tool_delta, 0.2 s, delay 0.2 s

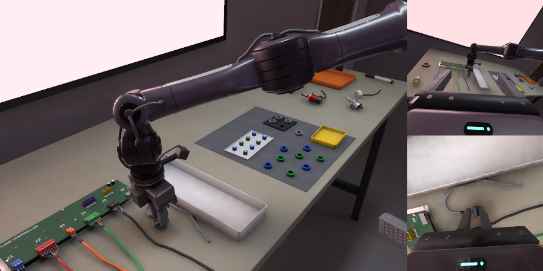R -98 561 609, 11 99 13, 66 2 -75, 20. L 125 243 200, -52 12 84, 80 -26 53, 110. Camera 589, 0 49 87, 100 -1 0

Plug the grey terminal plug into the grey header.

R500500506500500500500 L500500500500500500500
